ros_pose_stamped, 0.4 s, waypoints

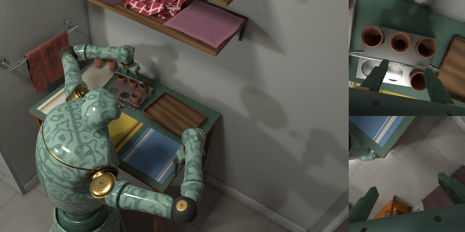R 468 -201 216, 0 1 -100, 100 1 0, 110. L 424 477 176, 23 20 -95, 65 -76 0, 66. Base. Camera 23 -884 1455, 30 59 -75, 92 -37 8
right_pose: {position: {x: 0.4679, y: -0.2012, z: 0.2155}, orientation: {x: -0.705, y: -0.710, z: -0.002, w: 0.002}}
right_gripper: {position: 0.1100}
left_pose: {position: {x: 0.4242, y: 0.4774, z: 0.1759}, orientation: {x: -0.926, y: -0.344, z: -0.143, w: 0.055}}
left_gripper: {position: 0.0656}
base: {forward: 0.0000, left: 0.0000, turn_left: 0.000}

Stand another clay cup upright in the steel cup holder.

right_pose: {position: {x: 0.4678, y: -0.2011, z: 0.2156}, orientation: {x: -0.705, y: -0.710, z: -0.002, w: 0.002}}
left_pose: {position: {x: 0.4024, y: 0.6271, z: 0.1772}, orientation: {x: -0.933, y: -0.324, z: -0.144, w: 0.053}}
left_gripper: {position: 0.0707}
base: {forward: 0.0000, left: -0.0002, turn_left: -0.001}
